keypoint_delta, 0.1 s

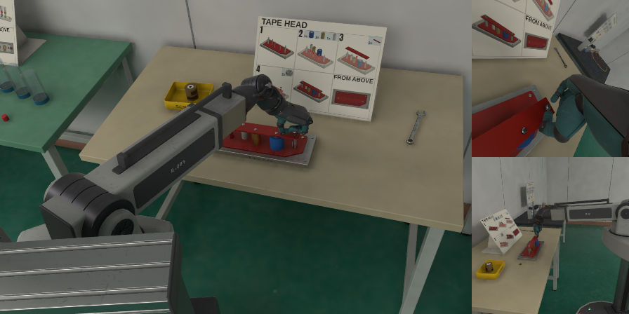R 86 970 1039, -1 100 -2, 99 2 17, 5, tips 17 30 104, 18 65 105, 7 35 85, -9 31 76, -18 32 67. Base. Camera 1058, -7 71 70, 100 10 0

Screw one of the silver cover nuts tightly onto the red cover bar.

R501500499502500490500500517t500500500i500499500m499501501r500500501l500500502
